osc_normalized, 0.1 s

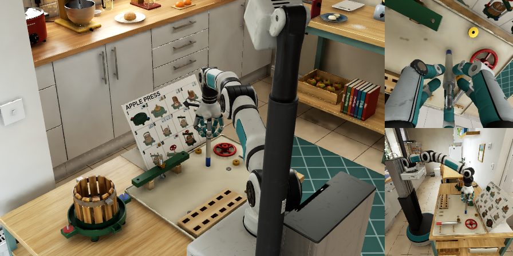R 670 -426 170, 0 0 -100, -48 -88 0, 32, tips 0 -24 147, 23 -7 147, 14 19 147, -14 19 147, -23 -7 147. Base. Camera -493 864 1251, 60 -61 -52, -72 -70 0

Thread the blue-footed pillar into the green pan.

[0.000, 0.000, 0.000, 0.000, 0.000, 0.000, 0.66, 0.000, 0.015, 0.000, -0.017, 0.006, 0.000, -0.010, -0.015, 0.003, 0.009, -0.013, 0.000, 0.016, 0.007, 0.000, 0.000, 0.000, 0.000]
